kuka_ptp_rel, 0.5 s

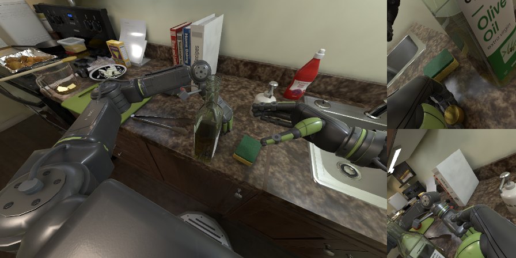R joints 115 64 -110 135 -71 7 -111, 350 -18 188, -30 91 -30, 95 32 2, 94, tips 15 -8 124, 21 101 126, 4 102 125, -13 102 122, -28 101 104. L joints 79 42 -72 99 111 -77 -50, 429 99 15, 0 0 -100, 24 97 0, 28, tips 15 -24 124, 21 -68 126, 4 -67 125, -12 -61 122, -28 -63 110. Torso joints 356. Head 26 49. Camera 92 34 406, 59 29 -76, 44 -90 0

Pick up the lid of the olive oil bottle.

R: GRIP(93.5)
L: PTP_REL {A1 1.36, A2 -0.16, A3 0.81, A4 -0.05, A5 0.94, A6 -1.31, A7 0.99}
L: GRIP(24.2)
